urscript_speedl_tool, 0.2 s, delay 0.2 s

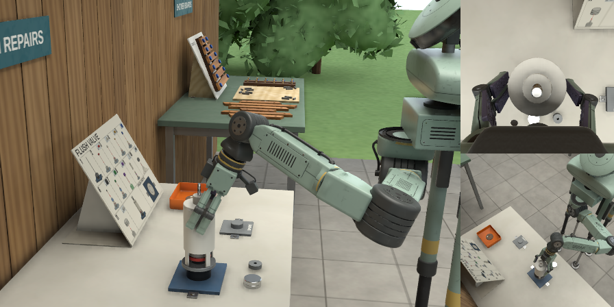R -61 533 1244, -44 90 4, 10 0 99, 98. Base. Camera 691, 1 29 96, 100 -2 0

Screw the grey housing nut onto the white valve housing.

speedl(in_tool([-0.180, 0.004, -0.125, 0.12, -0.27, -0.59]), a=5)
rq_move(145)
set_base([0.000, 0.000, 0.00])
